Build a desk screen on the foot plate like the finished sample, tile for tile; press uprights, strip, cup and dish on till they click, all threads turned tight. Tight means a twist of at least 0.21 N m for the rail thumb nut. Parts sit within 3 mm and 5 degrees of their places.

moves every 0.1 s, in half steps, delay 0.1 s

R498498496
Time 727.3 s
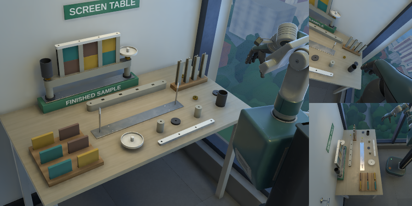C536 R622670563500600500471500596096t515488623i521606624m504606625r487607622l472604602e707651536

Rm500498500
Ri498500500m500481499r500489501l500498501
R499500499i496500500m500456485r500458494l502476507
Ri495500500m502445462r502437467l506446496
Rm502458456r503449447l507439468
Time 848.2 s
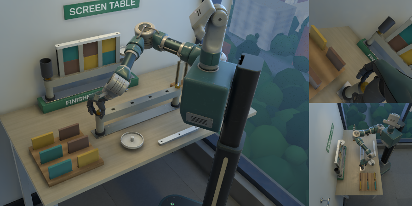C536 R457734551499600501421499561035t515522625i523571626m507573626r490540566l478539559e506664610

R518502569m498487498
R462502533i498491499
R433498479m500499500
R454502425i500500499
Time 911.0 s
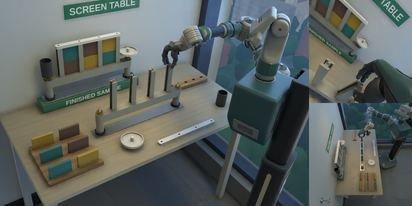C536 R536698611498600505441495580027t515527624i524569625m506569625r489543556l478542551e623655630

R437436507t500504500i500496500m500497500r500498508l501498507
R437456507m500495500
R453472503500500500500i500495500m500495500
R477484501t501502500i500499500m500499500
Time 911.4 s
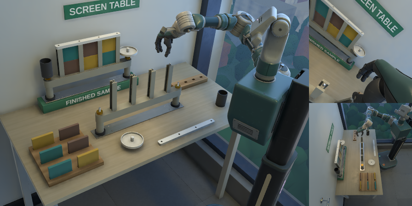C536 R526683613499600505441495581031t515525624i524571625m506570625r490540566l479539559e614649626

Rt502514497i499493499m500493498r500501498l500500498
Rt500501500i500499500m500499500r500501500l501500500
Rt501513496i499492498m500492497r500501498l500500499
Rt499493502i500501501m500502501r500500501l500500501
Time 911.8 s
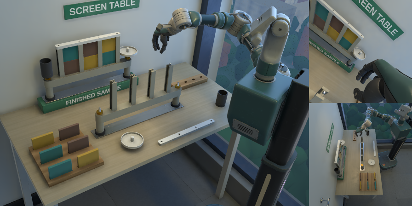C536 R523681613499600505441495581017t516533623i523566625m506565624r490540565l479539559e612648625

B501505500
B501513500
B502524500
R497498492500500500500t500499500 B504533500
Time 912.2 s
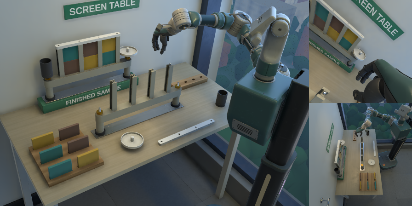C536 R522681612498600505441495581024t515528624i523566626m506567625r490540566l478539560e611648624

B505542500
B506550500
B506557501
B507562501
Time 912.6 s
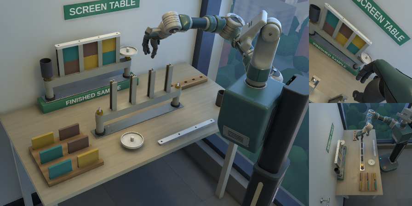C536 R509681600498600504441495581025t515527624i523566626m506567625r490540566l478539560e599648612

B507566501
B507569500
B507570500
B508570501
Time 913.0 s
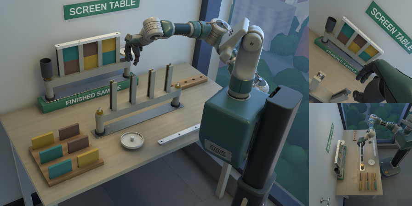C536 R490681580498600504441495581025t515527624i523566626m506567625r490540566l478539560e579648592

B508569501
B507567501
R500500497 B506563500
B506558500
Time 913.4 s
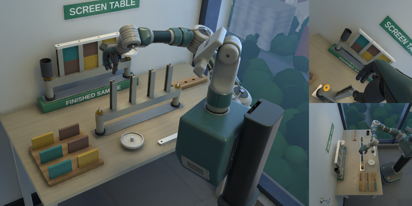C536 R469681559498600504441495581025t515527624i523566626m506567625r490540566l478539560e559648571

B506551500
B505543500
B504535500
B503527500
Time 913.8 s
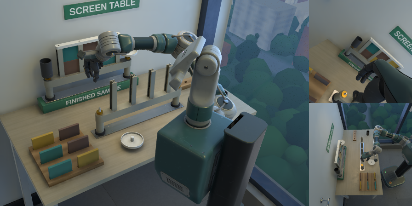C536 R453681542498600505441495581025t515527624i523566626m506567625r490540566l478539560e543648555

B502517501
B501507501
hold
hold
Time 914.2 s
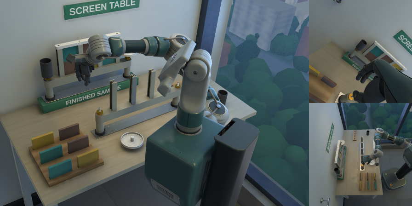C536 R447681536499600505441495581025t515527624i523566626m506567625r490540566l478539560e537648549

R490518499 B500500500
R476540497
R464564497
R458578502500502500500
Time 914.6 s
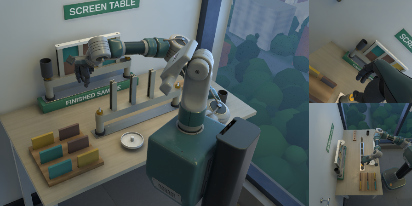C536 R447684537498600504441495581025t515527624i523566626m506567625r490540566l478539560e535650549

R456588503
R455590505499502501500
R455588502
R455588502
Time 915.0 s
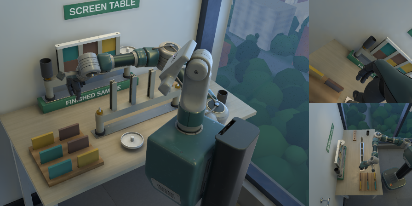C536 R436703538499600504442496581025t515527624i523566626m506567625r490540566l478539560e528658548

R455588502499500501500
R456588503499502501500
R465588503
R475584501
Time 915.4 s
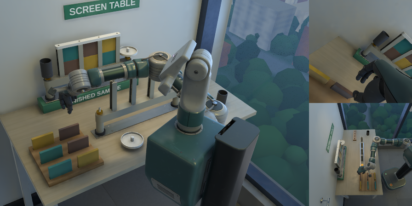C536 R426722539498600503442497582025t515527624i523566626m506567625r490540566l478539560e520668545

R484568499
R494546497
R500522497
R501506499
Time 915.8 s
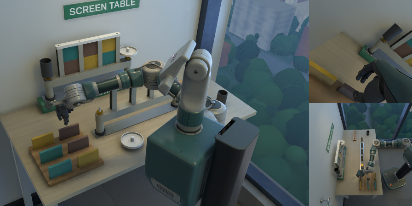C536 R422736540498600503443497582025t515527624i523566626m506567625r490540566l478539560e516675542

hold
hold
R501514496
R501530493
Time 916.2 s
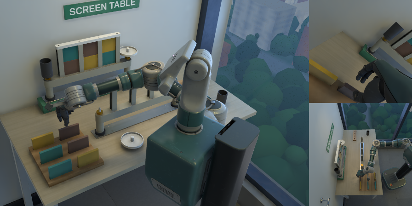C536 R422737540498600503443496582025t515527624i523566626m506567625r490540566l478539560e516676542

R501542493
R501540496500500500500t500503500i500496500m500498500
R501532496t500505500i500494500m500495500
R500518497t500505500i500493499
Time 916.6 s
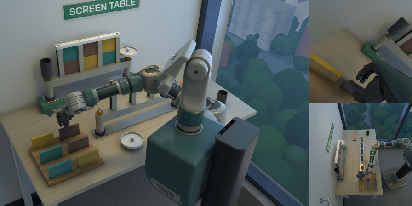C536 R422745539498600503443497582024t515527624i523566626m506567625r490540566l478539560e516680542

R500508497t500505500i500493499m500495500
R500504497t500505500i500494500m500495500
R500502497t500504500m500495500
R501502499t500499500i500501500m500495500
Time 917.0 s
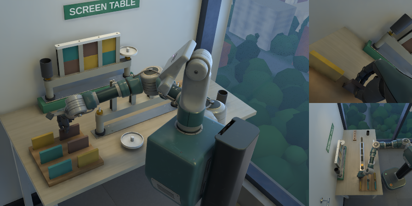C536 R422748540498600503443497582011t515533625i524558625m506560625r490540566l478539560e515681541

R503504497m500495500
Rt500506499i500496499m500499500
Rt501514496i499492498m500498498r500500498l501500498
Rt502520494i498489497m500495497r500500497
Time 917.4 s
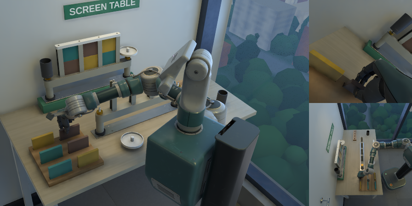C536 R423748539498600503443497582011t515531625i524558626m506556626r490540566l478539560e516681541

R500496497t502519493m499493496l501501497
R500474497i498489496r500500497
R500448497m499492496r500500497l501501497
R501418499499500501500
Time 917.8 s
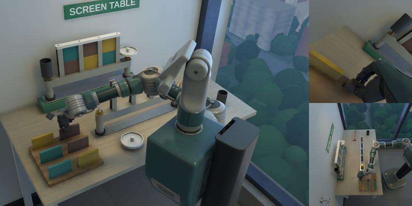C536 R423747539498600503443497582007t515535624i524557626m506557625r490540563l479540557e516681541

R501400499r500500497l500500498
R500388500l500500498
R499384499
R500382497499500501500m500493497r500501497l500501498
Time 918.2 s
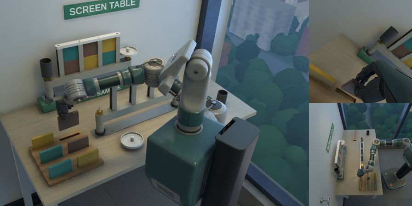C536 R423728540497600502443497582007t515535624i524556626m506557625r490540560l479540554e517671543

R501382499
R510384504
R519386509r500501499l500501499
R538394518500500503500
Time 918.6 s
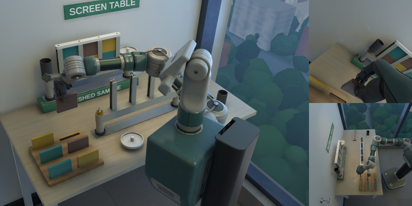C536 R423703540496600501443497582007t515535624i524556626m507557625r490541557l478541552e519659543

R555406529
R572424539499500501500t503517494m499492496r500501499
R583438546
R593454550
